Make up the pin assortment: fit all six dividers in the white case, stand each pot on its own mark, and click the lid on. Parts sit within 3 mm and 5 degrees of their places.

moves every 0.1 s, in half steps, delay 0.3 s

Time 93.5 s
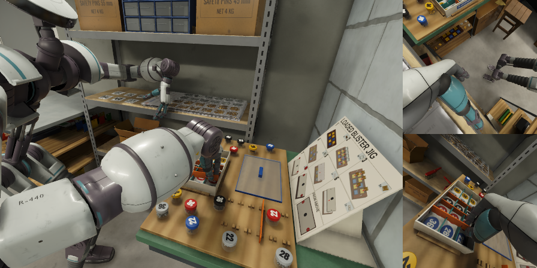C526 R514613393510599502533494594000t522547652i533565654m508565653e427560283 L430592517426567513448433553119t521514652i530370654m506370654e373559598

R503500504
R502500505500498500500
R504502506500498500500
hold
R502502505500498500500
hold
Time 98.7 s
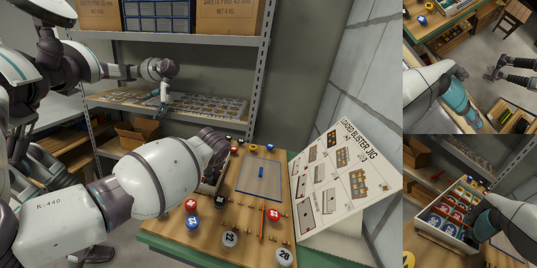C526 R514619394501600506532494595000t521545652i533566654m509566654e430563285 L430592517426567513448433553119t521514652i530370654m506370654e373559598

Rt500494500i501508500m500508500
Ri500509500m500508500
Rt500497501i500507501m500506501
Rt500500501
hold
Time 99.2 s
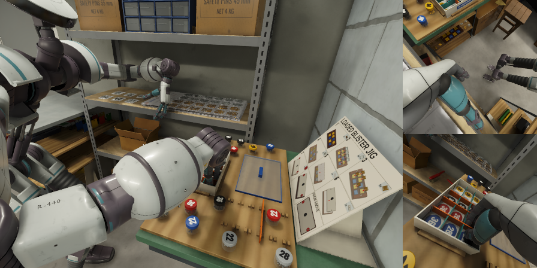C526 R514620394501600506532494595010t521541652i534571653m509571654e430563285 L430592517426567513448433553119t521514652i530370654m506370654e373559598

Rm500501500
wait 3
R500496500
R500474500
R501448498
R506428492500504500500e502466492
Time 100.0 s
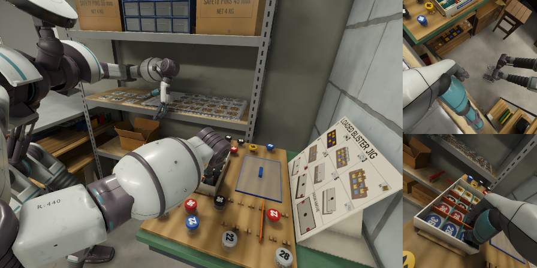C526 R514620394501600506532494595016t521540653i533576654m509576654e430563285 L430592517426567513448433553119t521514652i530370654m506370654e373559598

R511426483499508502500
R520444470499518502500
R527470460499528502500
R529492454498536504500
R528498458498540504500
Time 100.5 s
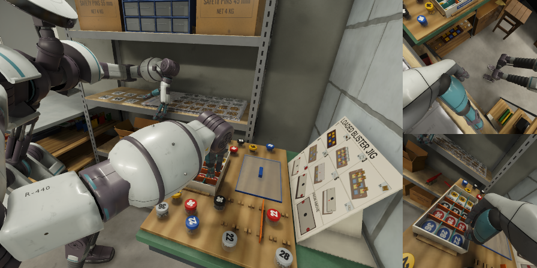C526 R516606391501600505535494593016t521540653i533576654m509576654e430558284 L430592517426567512448433553119t521514652i530370654m506370654e373559598

R526502462498542504500
R524502461497540501500
R524502461497540501500
R524502461497540501500e489486490
R526502462498540504500
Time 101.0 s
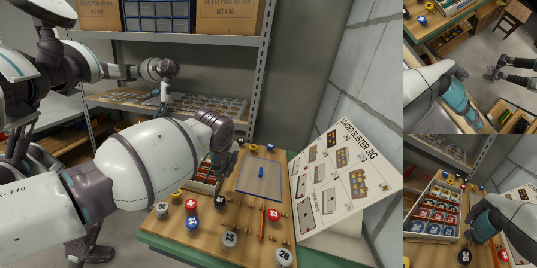C526 R522604381499600504564497577016t521540653i533576654m509576654e426555280 L430592517426567512448433553119t521514652i530370654m506370654e373559598

R527502460498540504500
R526504462496540503500
R526504462497540501500
R526502462497540501500
R525502459496540503500
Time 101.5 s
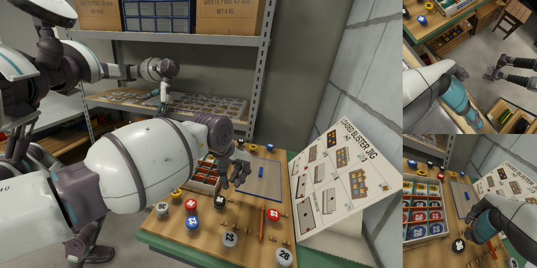C526 R528604371498600503586500551016t521540653i533576654m509576654e424552278 L430592517426567513448433553119t521514652i530370654m506370654e373559598

R526502462496540503500
R526504462496540503500e509494504
R526504462496540503500
R526502462496540503500
R526502462496540503500
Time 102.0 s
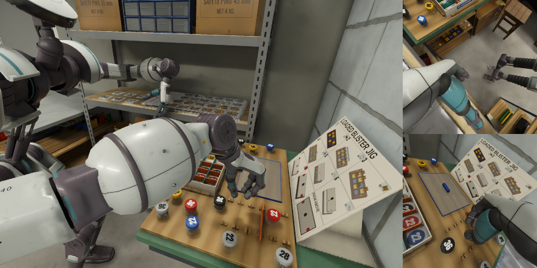C526 R535605361496600502598503518016t521540653i533576654m509576654e424553279 L430592517426567513448433553119t521514652i530370654m506370654e373559598

R524504461496538503500
R529504456496538503500
R529504454497536501500
R529504454499526502500e510494507
R525504459499512502500
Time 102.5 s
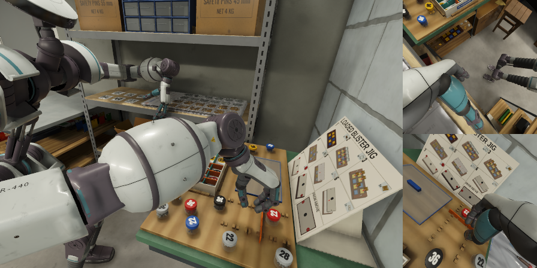C526 R541606350494600502598506483016t521540653i533576654m509576654e428552281 L430592517427567513448433553119t521514652i530370654m506370654e373559598

R518500473
R507500490498502499500
hold
hold
hold
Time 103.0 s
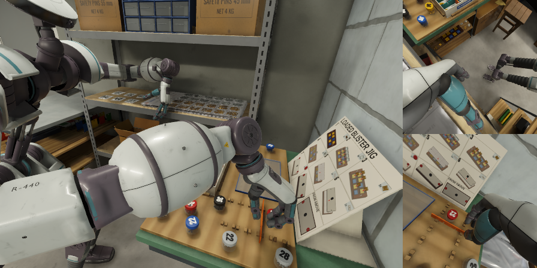C526 R547606341493600502595508469016t521540653i533576654m509576654e430552283 L430592517426567513448433553119t521514652i530370654m506370654e373559598

R498520499t500501500i500499500m500499500
R500540500
R500554500500498500500
R502550501
R500542500
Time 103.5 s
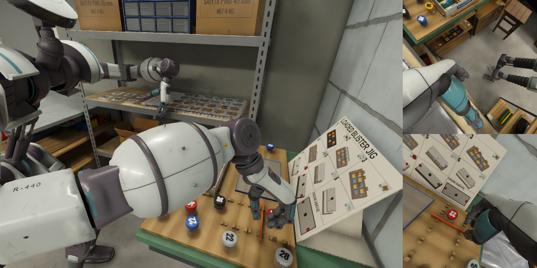C526 R547608341493600502594507468015t521540653i533576655m509576654e430552283 L430592517427567512448433553119t521514652i530370654m506370654e373559598

R497532501
R500518500
hold
hold
hold
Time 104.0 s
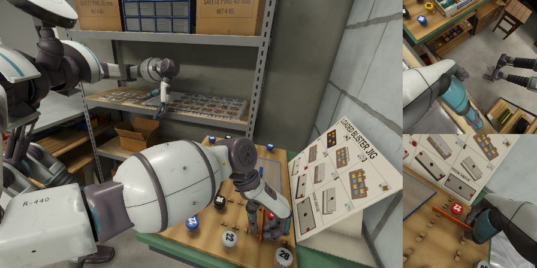C526 R547619341493600502595507469014t521541653i533575654m509575654e429557283 L430592517426567513448433553119t521514652i530370654m506370654e373559598

Rt500503500i500497500m500497500
Rt500505500i500495500m500495500
Rm500495500
Rt500505500i500495500m499500500
Rt500504500i500495500
Rt500504500i500495500m500501499
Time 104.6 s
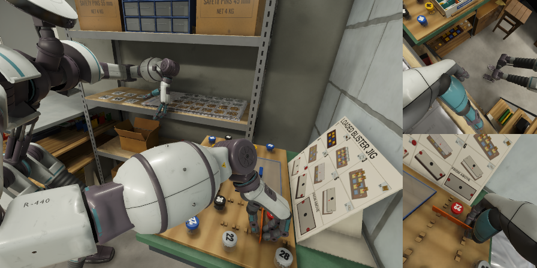C526 R547619341494600502595507469008t521544653i534572655m510573655e429557283 L430592517426567513448433553119t521514652i530370654m506370654e373559598

Rt500501500i500499500m500499500
Rt501508497i499496498m500494498
Rt502517494i498492496m499490496
Rt503522491i497488495m499487494
R497500501i497487495
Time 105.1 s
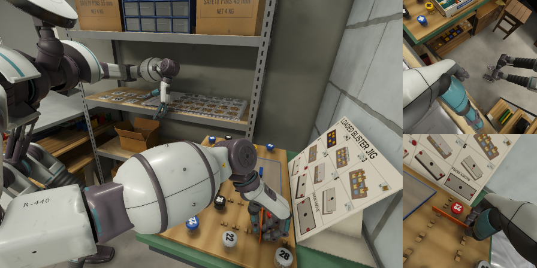C526 R547619341494600502595507469003t521547654i534568655m509574655e429557283 L430592517426567513448433553119t521514652i530370654m506370654e373559598

hold
Rt502518493
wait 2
R497474501e503486499
R497446501e502474496
R497414505500498500500t502518493i497485494m499491496e501464494
R493406514500492500500
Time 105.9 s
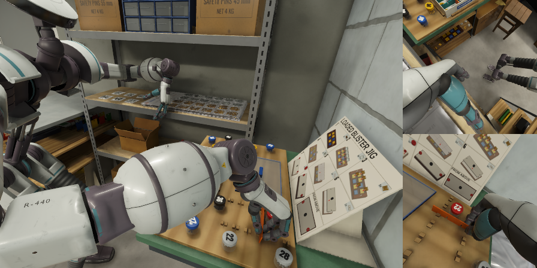C526 R547619341494600502595506468000t521551652i533569655m509573655e429557283 L430592517426567513448433553119t521514652i530370654m506370654e373559598

R489422539501482498500
R484452564501472498500
R482482576499464497500
R481494578500462496500e506498505
R480500575502460496500
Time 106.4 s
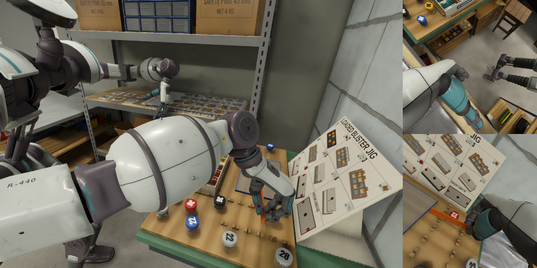C526 R546601344495600502596506474000t521551652i533568655m508570654e430550282 L430592517426567513448433553119t521514652i530370654m506370654e373559598

R480500575502460496500
R479502577502460496500
R481500578502462496500
R482500576502462496500e513502511
R480500575502460496500
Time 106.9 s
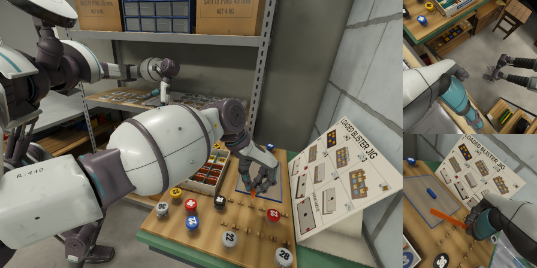C526 R541599363497600500600503506000t521551652i533568655m508570654e432551284 L430592517426567513448433553119t521514652i530370654m506370654e373559598

R480500575500460496500
R480500575502460496500
R480500575502460496500
R480500575502460496500e522504522
R480500575502462496500e525502526
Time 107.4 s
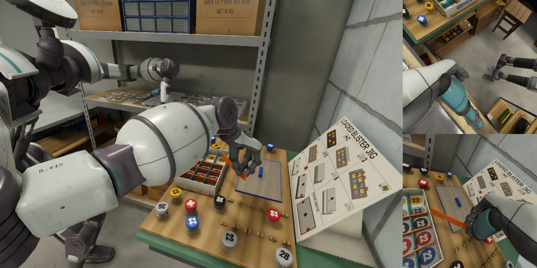C526 R537599383501600500592499540000t521551652i533568655m508570654e436552287 L430592517426567513448433553119t521514652i530370654m506370654e373559598

R481500573502462496500e525504526
R480500575502460496500e529506532
R480502575500460496500
R480500580502462496500
R479506579502464496500
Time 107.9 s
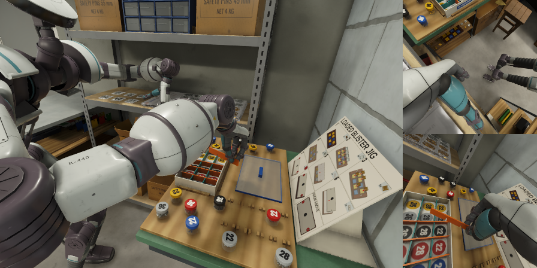C526 R532599402505600501573496568000t521551652i533568655m508570654e442554293 L430592517427567513448433553119t521514652i530370654m506370654e373559598

R480510575501472498500
R483516565501482498500m500492497e526508538
R488522546
R494526526
R497520510
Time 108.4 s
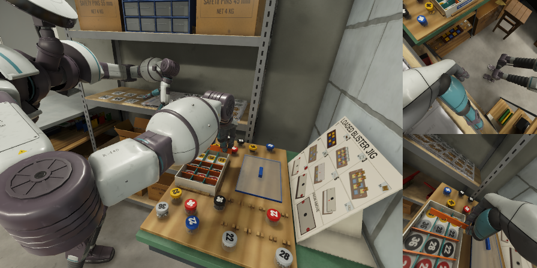C526 R528600421507600503548493588000t521551652i533568655m508570654e450557303 L430592517426567513448433553119t521514652i530370654m506370654e373559598

hold
hold
hold
R500510500500494500500
R500520500501490498500
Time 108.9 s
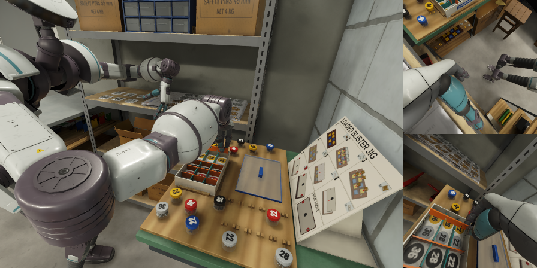C526 R526605428508600504545493589000t521551652i533567655m509570654e452559307 L430592517426567513448433553119t521514652i530370654m506370654e373559598

R500526500500492500500
R501520498
R496512500
R493504501
R495500502
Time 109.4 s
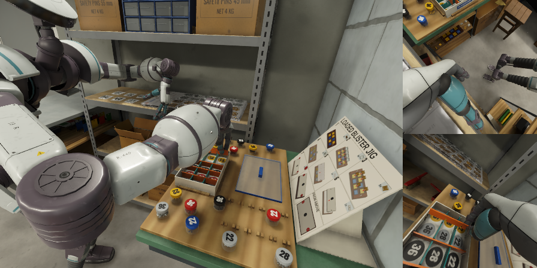C526 R526608428508600505541493591000t521551652i533567654m509570654e452560307 L430592517426567513448433553119t521514652i530370654m506370654e373559598

R497500501
R500504500501500503500
R502508501504500506500
R503510499503500508500
R503510499503500508500
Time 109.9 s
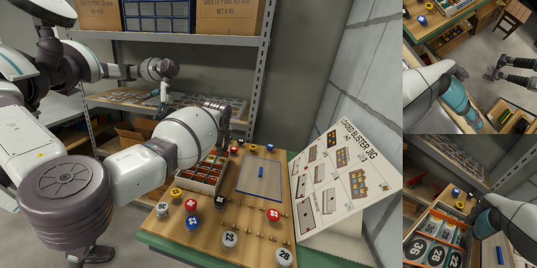C526 R525609428508600504541493591000t521551652i533567654m509570654e451561307 L430592517426567513448433553119t521514652i530370654m506370654e373559598

hold
hold
hold
hold
R500502500502500501500
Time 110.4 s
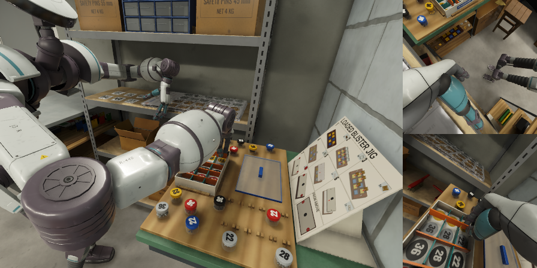C526 R526611428502600507541493591000t521551652i533567654m509570654e451563308 L430592517426567513448433553119t521514652i530370654m506370654e373559598

R500504500503502499500
R498508499503502499500
R498510499t503518493m499491495
R500510500
R499510502
R500506500
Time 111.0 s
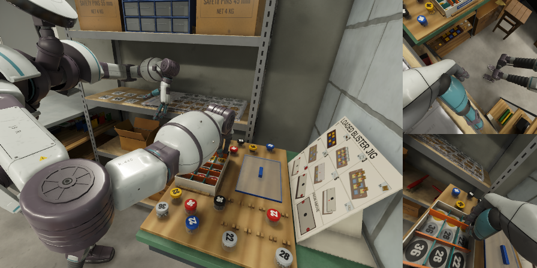C526 R526612428503600508542492590000t521551652i533567654m509570655e451563307 L430592517426567512448433553119t521514652i530370654m506370654e373559598

hold
hold
hold
R500506500502500501500
R501514498504500502500
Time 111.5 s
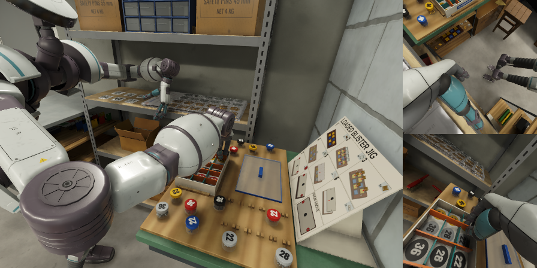C526 R526614428503600508542492590000t521551652i533567654m509570654e451565307 L430592517426567513448433553119t521514652i530370654m506370654e373559598

R501520498504500502500
R500520500e497506496
R500518500e499502497
R500516500
R500508500
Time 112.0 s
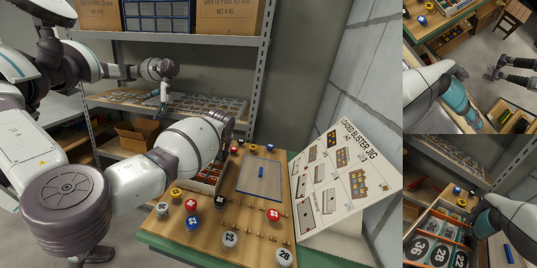C526 R526616428502600510542490590000t521551652i533567654m509570654e450566307 L430592517426567513448433553119t521514652i530370654m506370654e373559598

hold
hold
hold
Rt502509497i499493497m500496498
Rt500499500i500499500m500499500
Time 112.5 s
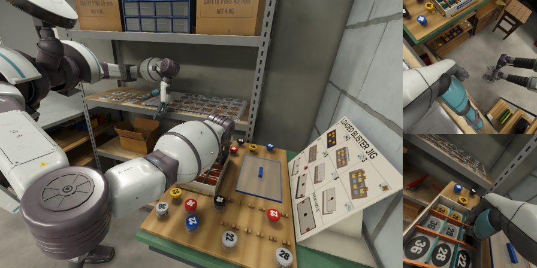C526 R526619428502599510542490590000t521551652i533567654m509570654e450567307 L430592517427567513448433553119t521514652i530370654m506370654e373559598

Ri500501500m500501500
hold
Rt500500499i500501500m500501500
Rt500499500i500501500m500501500
Rt500495500i500506500m500505500
Rt501492501i500507500m500506500
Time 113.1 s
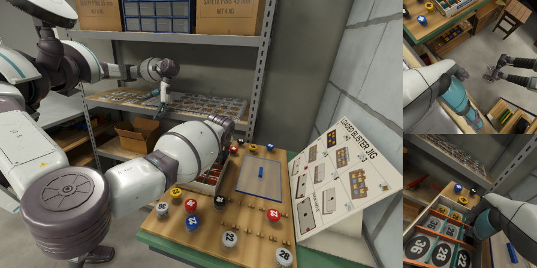C526 R526619428502599510542490590001t520549652i533569655m509572654e450567307 L430592517426567513448433553119t521514652i530370654m506370654e373559598

hold
Rm500501500
Rm500499500
Rm500498500
hold
hold
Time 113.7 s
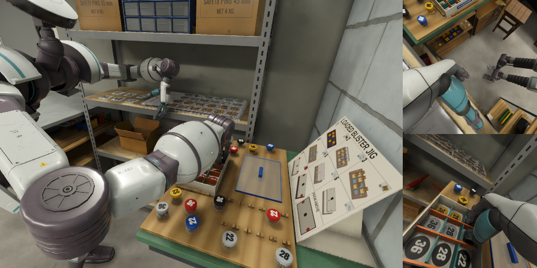C526 R526619428502599510542490590015t521541653i534576655m509577654e450567307 L430592517426567513448433553119t521514652i530370654m506370654e373559598

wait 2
R500490500
R500472500
R500454500
R500444500
R500444500
R500452500e505474498
R499466502
